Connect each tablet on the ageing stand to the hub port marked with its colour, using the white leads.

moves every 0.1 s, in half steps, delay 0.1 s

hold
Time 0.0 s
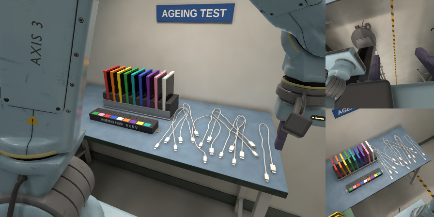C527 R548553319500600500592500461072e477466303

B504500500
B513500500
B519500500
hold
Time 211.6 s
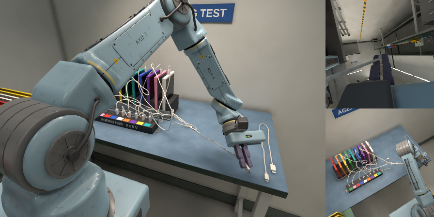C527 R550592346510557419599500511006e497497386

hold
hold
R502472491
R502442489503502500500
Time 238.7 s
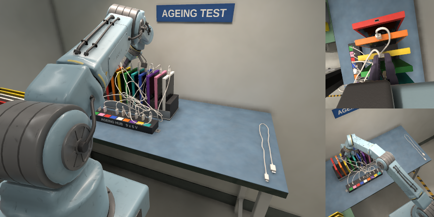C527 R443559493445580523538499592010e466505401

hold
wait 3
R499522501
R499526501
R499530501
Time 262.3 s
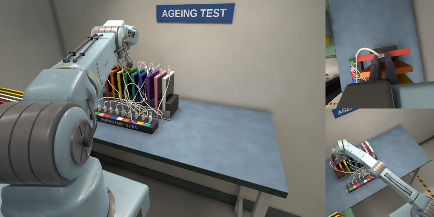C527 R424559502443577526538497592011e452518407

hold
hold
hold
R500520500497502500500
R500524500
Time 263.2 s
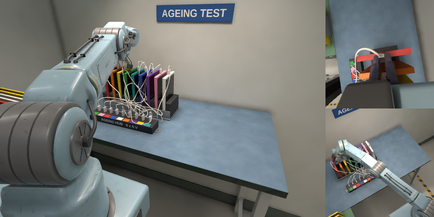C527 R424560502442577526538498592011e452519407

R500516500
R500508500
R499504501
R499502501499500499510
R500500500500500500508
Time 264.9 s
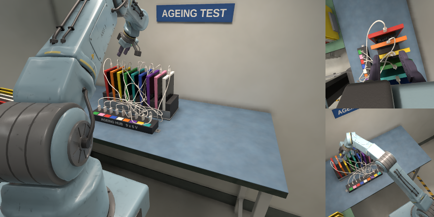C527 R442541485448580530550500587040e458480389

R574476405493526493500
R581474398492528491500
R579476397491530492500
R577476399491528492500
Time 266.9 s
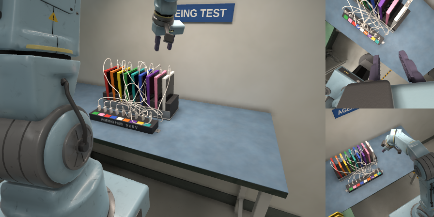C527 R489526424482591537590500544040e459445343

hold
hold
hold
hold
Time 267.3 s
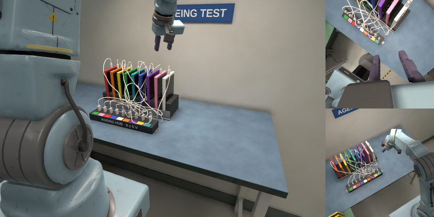C527 R489526424482591537590500544040e459445343

done
